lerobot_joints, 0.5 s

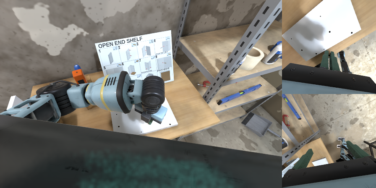R joints 105 80 -83 115 -84 102 -70, 359 -426 320, 0 -1 -100, -96 -27 1, 110. L joints 67 15 -78 108 60 -102 65, 336 13 116, 0 1 -100, -37 -93 -1, 6. Torso joints 511. Base. Head 9 53. Camera 95 11 627, 59 9 -80, 15 -99 0
{"right_j1.pos": 105.4, "right_j2.pos": 79.9, "right_j3.pos": -83.3, "right_j4.pos": 114.7, "right_j5.pos": -84.0, "right_j6.pos": 101.7, "right_j7.pos": -70.2, "right_grip.pos": 100, "left_j1.pos": 66.6, "left_j2.pos": 15.5, "left_j3.pos": -78.5, "left_j4.pos": 108.2, "left_j5.pos": 60.0, "left_j6.pos": -101.6, "left_j7.pos": 64.9, "left_grip.pos": 6, "t1.pos": 510.6, "forward.pos": 0.0, "left.pos": 0.0, "turn_left.pos": 0.0, "pan.pos": 8.5, "tilt.pos": 53.2}

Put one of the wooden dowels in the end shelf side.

{"right_j1.pos": 105.4, "right_j2.pos": 79.8, "right_j3.pos": -83.3, "right_j4.pos": 114.7, "right_j5.pos": -83.9, "right_j6.pos": 101.6, "right_j7.pos": -70.1, "right_grip.pos": 100, "left_j1.pos": 69.6, "left_j2.pos": -1.9, "left_j3.pos": -79.8, "left_j4.pos": 84.5, "left_j5.pos": 59.1, "left_j6.pos": -97.2, "left_j7.pos": 53.0, "left_grip.pos": 0, "t1.pos": 510.7, "forward.pos": 0.0, "left.pos": 0.0, "turn_left.pos": 0.0, "pan.pos": 8.5, "tilt.pos": 53.2}
